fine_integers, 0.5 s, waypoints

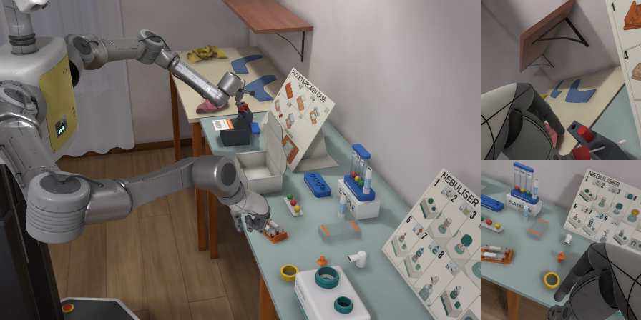R 641 -248 201, -18 22 -96, 97 22 -13, 1, tips 16 38 134, 17 63 136, 7 47 81, -11 44 72. L 594 745 139, 0 42 -91, -15 -90 -41, 17, tips 15 -27 134, 16 -74 135, 7 -47 81, -11 -44 71. Base. Camera 658 -1283 965, -3 88 -48, 100 3 0
64050,-24816,20148,-18022,-22190,-820,104,1642,3785,13448,1726,6292,13575,687,4726,8058,-1076,4352,7164,59424,74541,13920,-27071,1973,479,1680,1474,-2731,13417,1621,-7396,13543,703,-4666,8052,-1079,-4352,7110,0,0,0

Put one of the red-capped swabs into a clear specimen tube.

64065,-24801,20139,-18022,-22190,-820,90,1623,3747,13415,1693,6323,13491,685,4718,8059,-1077,4426,7146,59444,75544,10303,-27081,2059,455,1679,1408,-2660,13404,1585,-7422,13545,697,-4661,8056,-1077,-4353,7120,-19,-9,-3
